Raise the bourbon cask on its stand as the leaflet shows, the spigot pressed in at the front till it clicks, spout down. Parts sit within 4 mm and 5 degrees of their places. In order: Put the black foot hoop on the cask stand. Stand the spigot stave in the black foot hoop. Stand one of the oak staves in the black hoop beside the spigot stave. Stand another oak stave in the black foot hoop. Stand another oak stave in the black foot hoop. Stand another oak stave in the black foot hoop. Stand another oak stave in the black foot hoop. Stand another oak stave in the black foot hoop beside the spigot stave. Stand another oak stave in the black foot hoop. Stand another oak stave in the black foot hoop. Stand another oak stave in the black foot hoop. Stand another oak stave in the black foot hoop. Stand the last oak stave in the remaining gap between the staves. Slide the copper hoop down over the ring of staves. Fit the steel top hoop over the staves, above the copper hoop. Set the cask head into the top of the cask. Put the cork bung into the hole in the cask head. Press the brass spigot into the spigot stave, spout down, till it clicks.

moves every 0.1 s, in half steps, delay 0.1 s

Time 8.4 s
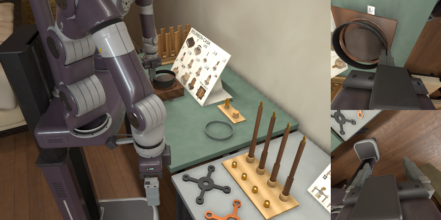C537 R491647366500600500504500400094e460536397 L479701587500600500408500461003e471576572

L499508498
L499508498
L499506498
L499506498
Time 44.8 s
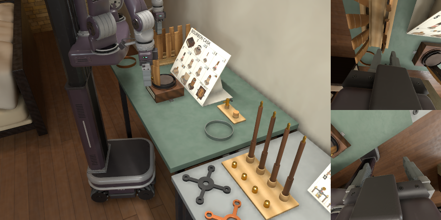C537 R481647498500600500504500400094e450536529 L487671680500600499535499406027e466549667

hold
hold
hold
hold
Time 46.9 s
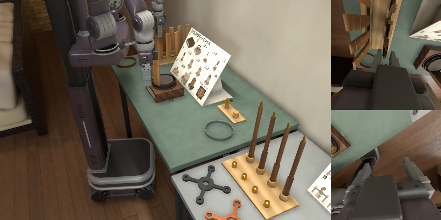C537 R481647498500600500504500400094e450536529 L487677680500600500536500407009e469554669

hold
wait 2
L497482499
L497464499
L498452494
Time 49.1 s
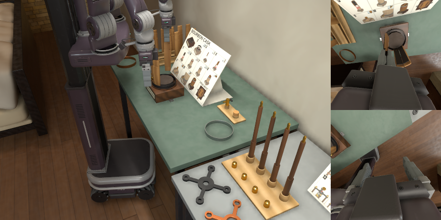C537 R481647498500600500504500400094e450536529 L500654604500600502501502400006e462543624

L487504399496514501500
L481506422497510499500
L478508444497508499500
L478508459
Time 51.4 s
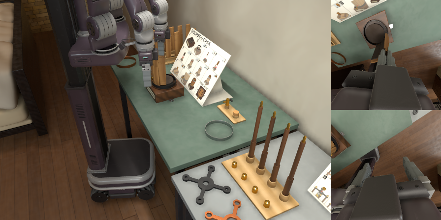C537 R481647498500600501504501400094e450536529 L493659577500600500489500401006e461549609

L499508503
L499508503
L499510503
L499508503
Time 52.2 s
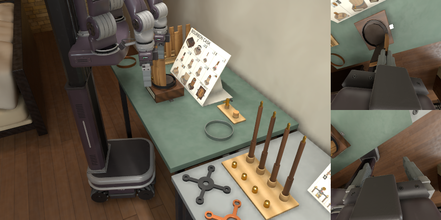C537 R481647498500600500504501400094e450536529 L493664577501600500489500401006e463551607

L497508503
L499506503
L499498503
hold
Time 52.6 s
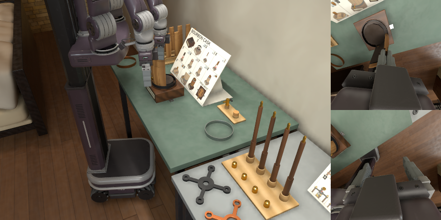C537 R480647498500600500504500400094e450536529 L493665577501600500489500401006e463552607

hold
hold
hold
hold
L498498501500500500510
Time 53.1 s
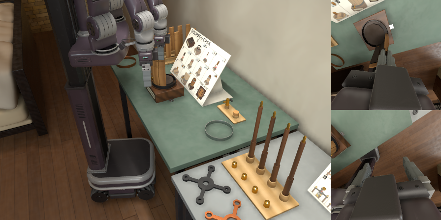C537 R481647498500600500504501400094e450536529 L493665577501600500489500401006e463552607

hold
hold
hold
hold
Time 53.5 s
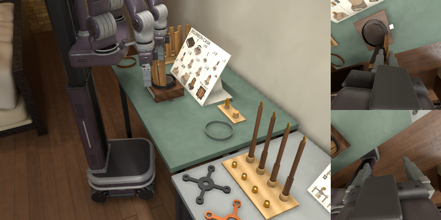C537 R481647498500600500504501400094e450536529 L493665577501600500489500401016e463552606

hold
L497500505
hold
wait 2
L499484503500500500508
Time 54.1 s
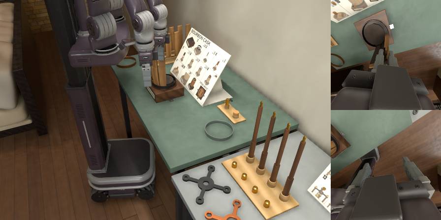C537 R481647498500600500504501400094e450536529 L493665578501600500489500401016e463552607

L499470503
L500466513
L499470530500498500500
L502476560500492500500
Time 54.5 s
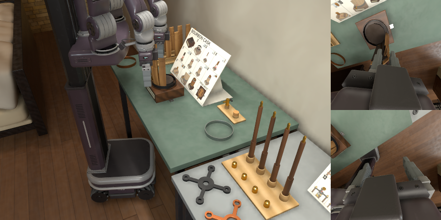C537 R481647498500600501504501400094e450536529 L493661579501600500489500401024e461549609

L505482589500488500500
L506490611500486500500
L506498624503484501500
L507504626503484501500
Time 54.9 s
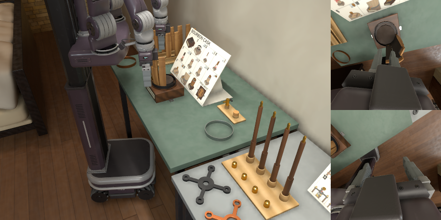C537 R481647498500600501504501400094e450536529 L494657595501600499496499400024e460544620

L509508625502484499500
L509510625502484499500
L507512626502484499500
L507514628502484499500
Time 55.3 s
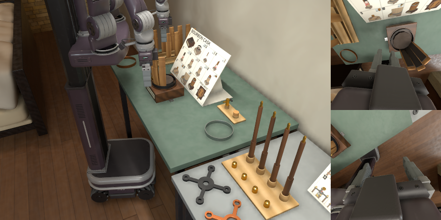C537 R481647498500600501504501400094e450536529 L497659625500600499509499400024e462542636

L507516626504484501500
L509520625504484501500
L509522625502484499500
L509524625502484499500
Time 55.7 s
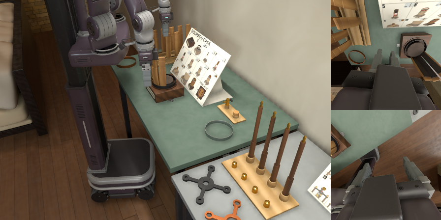C537 R481647498500600501504501400094e450536529 L499662648500600499519499402024e465544646

L508526623504484501500
L508528617504486501500
L507528607504488499500
L505522580504490499500
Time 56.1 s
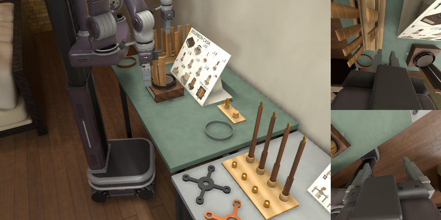C537 R481647498500600501504501400094e450536529 L501668674500600499530499405024e470549661

L501514550
L499506523503496501500
hold
hold
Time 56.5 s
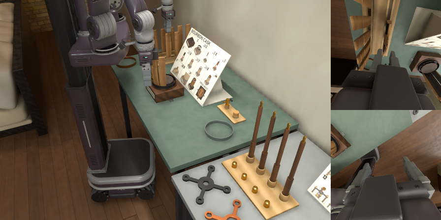C537 R481647498500600500504500400094e450536529 L501671686500600500535500406024e472553669

hold
hold
hold
hold
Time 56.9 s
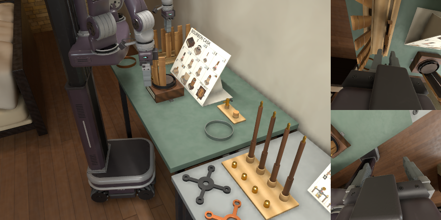C537 R481647498500600500504500400094e450536529 L501671686500600500535500406024e472553669

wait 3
L499510498
L499522498499500498500
L497528499
L498526501
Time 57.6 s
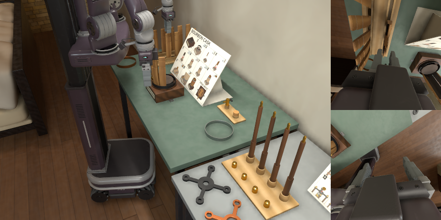C537 R481647498500600500504500400094e450536529 L502674685500600500535500406024e473555669

L498516501
L498504501
hold
L497498499500500500476
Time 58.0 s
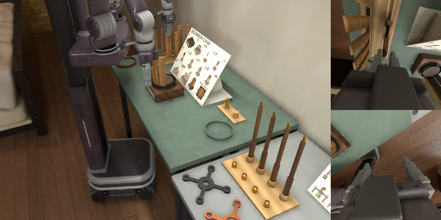C537 R481647498500600500504500400094e450536529 L502677686500600500535500406024e475557670

hold
hold
hold
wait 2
L498482501
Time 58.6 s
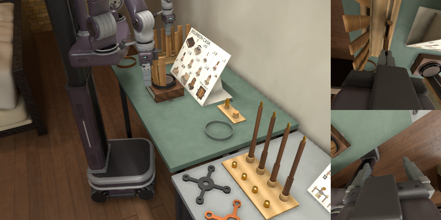C537 R481647498500600500504500400094e450536529 L501677685500600500535500406006e475557670

L498464501
L496450495
L495444485
L493446471
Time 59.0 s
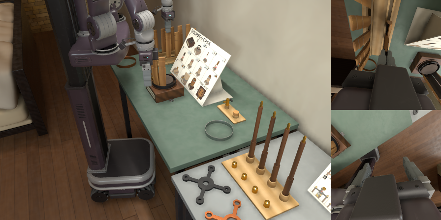C537 R481647498500600500504500400094e450536529 L501670685500600500535500406006e470551667

L487450454
L483456426500498500500
L479460402
L478468385
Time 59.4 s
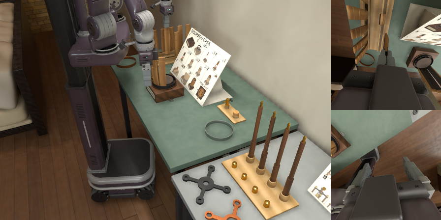C537 R481647498500600500504500400094e450536529 L499661675501600501536500407006e464545659

L481474376498498501500
L491482373
L503488371
L512492372
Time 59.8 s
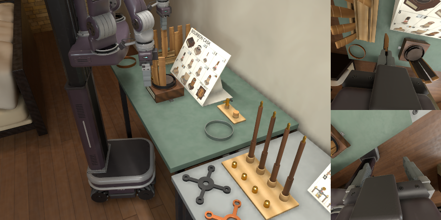C537 R480647498500600500504500400094e450536529 L496655649501600502537501407006e458539645

L517496371496498501500
L520498372
L522500371
L521500369497498499500
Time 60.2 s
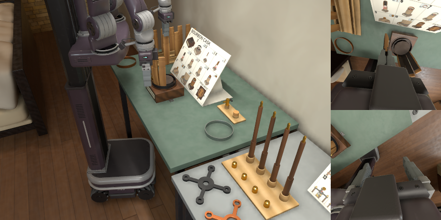C537 R481647498500600500504500400094e450536529 L499654622500600502538502408006e460541633

L518500372
L513502378
L509504390
L504506413
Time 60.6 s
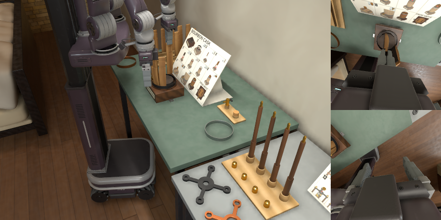C537 R481647498500600500504500400094e450536529 L503654595500600502539502408006e464545619

L500508435
L497508453
L497506463
L498502480
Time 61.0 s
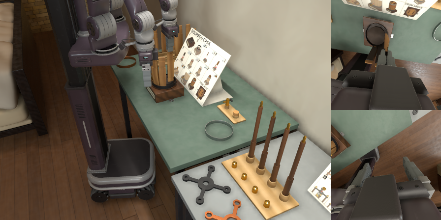C537 R481647498500600500504500400094e450536529 L504656580500600501539501408006e466550611

hold
hold
hold
hold
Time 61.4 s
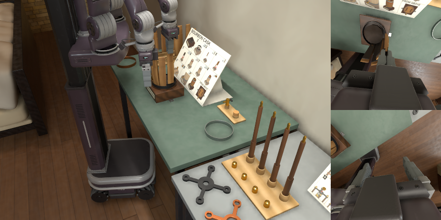C537 R481647498500600500504501400094e450536529 L504657577500600500539500408006e466551609

hold
L497498503
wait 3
L497500503
L493502504
L491502505499498498500
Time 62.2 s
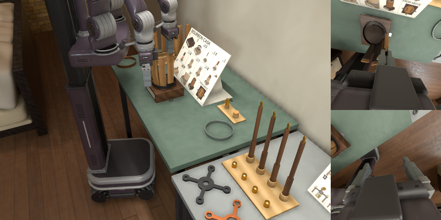C537 R481647498500600500504501400094e450536529 L503657577500600500539500408006e466551610

L489502506
L490502507
L490504507
L491504505
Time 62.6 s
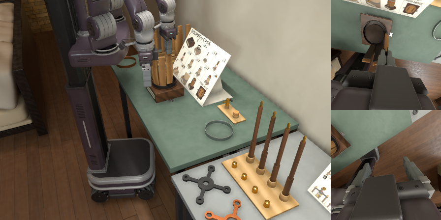C537 R481647498500600501504501400094e450536529 L501658578501600500540500408006e465550610

L493506504
L495508504
L497508503
L498508501
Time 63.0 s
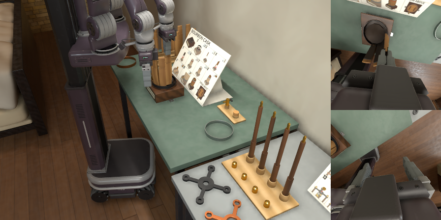C537 R481647498500600501504501400094e450536529 L501660579501600500540500408006e465551610

L498508501
L499510503
L499510503
L497508503
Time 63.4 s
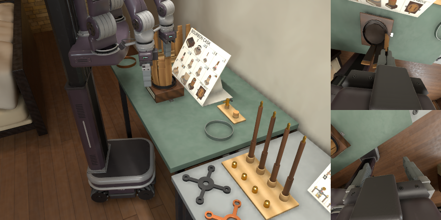C537 R481647498500600500504501400094e450536529 L501662579501600500540500408006e466552609

L496508501
L496508501
L496508501
L496508501
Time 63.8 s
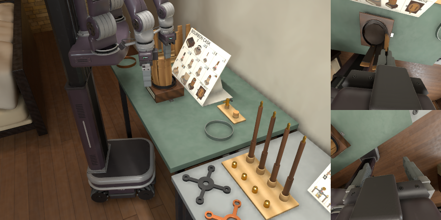C537 R481647498500600500504501400094e450536529 L500664579501600500540500408006e466553608

L496508501
L499506503
hold
L497498503
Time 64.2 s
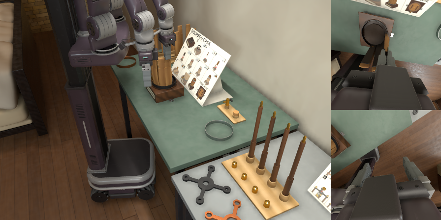C537 R481647498500600500504500400094e450536529 L500665578501600500540500408006e467554607

hold
hold
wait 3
L499498503500500500510
hold
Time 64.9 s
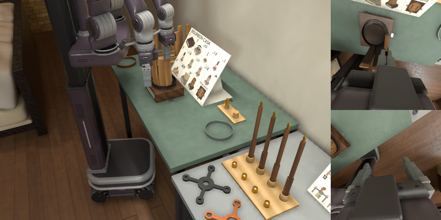C537 R481647498500600500504501400094e450536529 L500665579501600500540500408006e467554608

hold
hold
hold
hold
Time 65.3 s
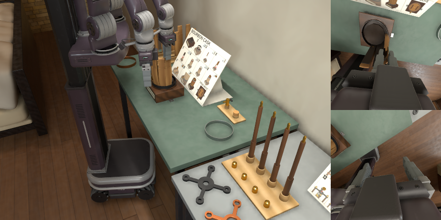C537 R481647498500600500504501400094e450536529 L500665579501600500540500408016e467554608

hold
L498486501500500500508
L499472503
L500466515
L502468531
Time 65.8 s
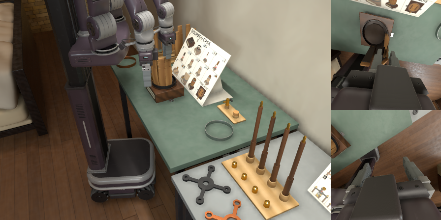C537 R481647498500600501504501400094e450536529 L500663579501600500540500408024e466552608

L504478566
L510488596
L513496618501502502500
L515502625
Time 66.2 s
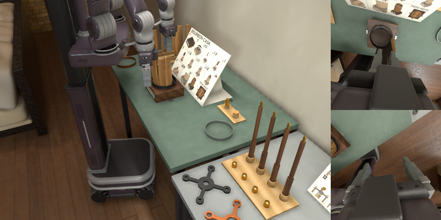C537 R481647498500600501504501400094e450536529 L502658591501600500540499408024e465547617

L514508630
L514510630502502499500
L514512630
L514514630502502499500
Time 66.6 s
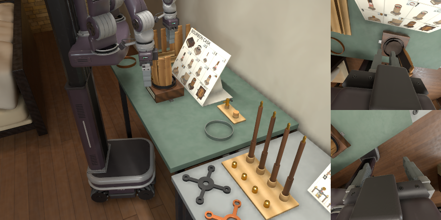C537 R481647498500600501504501400094e450536529 L506659618500600499538499408024e467545630

L514518630
L514518628
L516520629
L516520629503502501500
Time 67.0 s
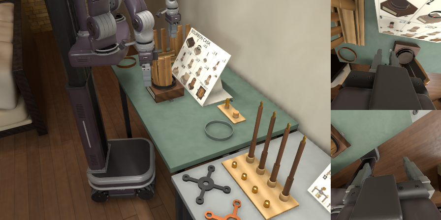C537 R481647498500600501504501400094e450536529 L509663645500600499537499407024e471547644

L516522629
L514522628504502499500
L514522624
L513520611
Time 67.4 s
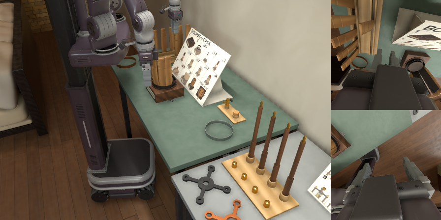C537 R481647498500600501504501400094e450536529 L513668672500600499536499407024e475553660

L509516585502502499500
L505510555
L502504527
hold
